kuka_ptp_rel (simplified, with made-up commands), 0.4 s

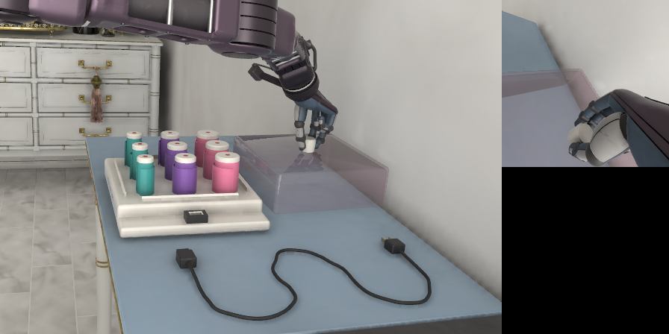R joints 81 34 -98 49 65 -45 47, 687 -297 98, 1 0 -100, 95 -31 1, 18, tips 13 22 105, 21 52 105, 5 53 105, -8 33 50, -18 33 45. Torso joints 662. Base. Camera -449 -709 418, 87 40 -30, 44 -90 7

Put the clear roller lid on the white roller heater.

PTP_REL {A1 7.05, A2 4.53, A3 1.61, A4 11.70, A5 -1.26, A6 -10.11, A7 3.69}
GRIP(3.5)
SET_ring({ring_x -0.4, ring_y 0.4, ring_z -1.4})
SET_little({little_x -0.4, little_y 1.0, little_z -1.8})
